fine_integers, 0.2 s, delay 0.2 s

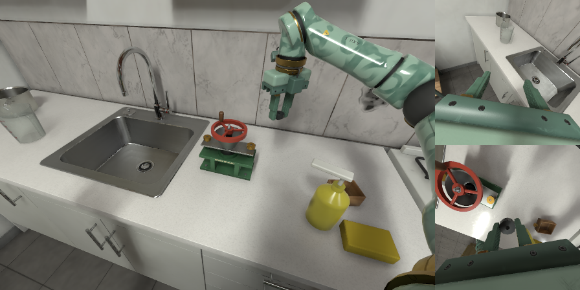R 485 -418 1132, 0 0 -100, -9 -100 0, 31. L 545 287 1170, 86 7 -50, 9 -100 1, 72. Base. Head -28 38. Camera 139 -40 1397, 70 -37 -62, -46 -89 0
48529,-41760,113216,31341,-1405,28,3094,54506,28667,116987,-26843,-1260,-15540,7160,0,0,0,-4821,6646

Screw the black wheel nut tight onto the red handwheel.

55197,-34566,112314,31353,-1919,83,2283,54518,28656,117023,-26840,-1257,-15553,7160,-1,5,1,-4818,6646
